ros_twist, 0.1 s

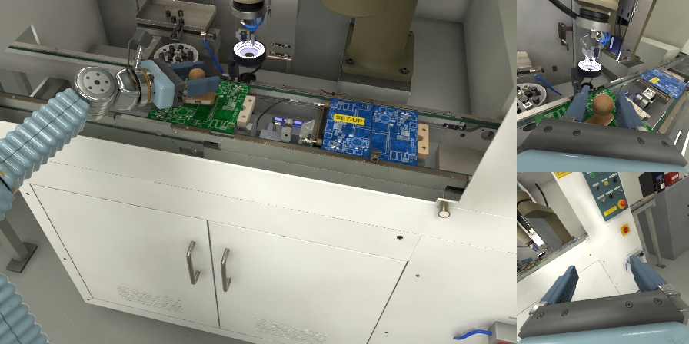R 313 -251 146, 91 40 -7, 37 -88 -28, 94. L 520 524 184, 97 6 -25, 6 -100 0, 48. Camera 209 -163 760, 35 55 -75, 85 -52 1

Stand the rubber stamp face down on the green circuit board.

right_twist: {linear: {x: 0.000, y: 0.000, z: 0.000}, angular: {x: 0.00, y: 0.00, z: 0.00}}
right_gripper: {position: 0.094}
left_twist: {linear: {x: -0.005, y: 0.008, z: 0.001}, angular: {x: -0.02, y: 0.02, z: 0.00}}
left_gripper: {position: 0.072}
